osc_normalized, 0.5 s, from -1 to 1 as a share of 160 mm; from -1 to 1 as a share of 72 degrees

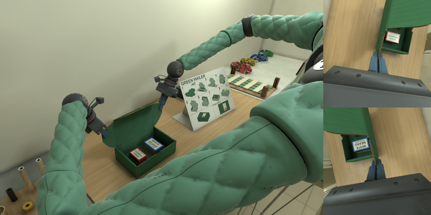R 706 -126 187, 12 46 -88, 97 -22 2, 2. L 775 199 187, -8 -46 -89, -98 20 -2, 2. Base. Camera 179 661 770, 47 -71 -53, -83 -56 2

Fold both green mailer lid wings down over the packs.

[-0.056, 0.020, -0.006, -0.003, -0.009, -0.131, 1.00, -0.058, 0.005, -0.006, -0.008, -0.009, 0.130, 0.99, 0.000, 0.000, 0.000]
